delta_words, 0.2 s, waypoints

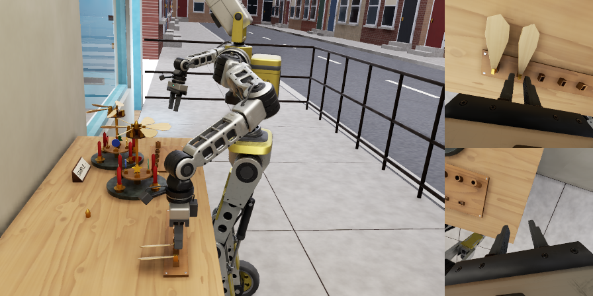R -212 458 1886, -17 98 -12, -59 0 81, 40. L -83 565 891, -1 100 0, -11 0 99, 20. Base. Camera 610, 2 33 95, 100 -5 0

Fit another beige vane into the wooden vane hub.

R right 0 L down 6 B500500500
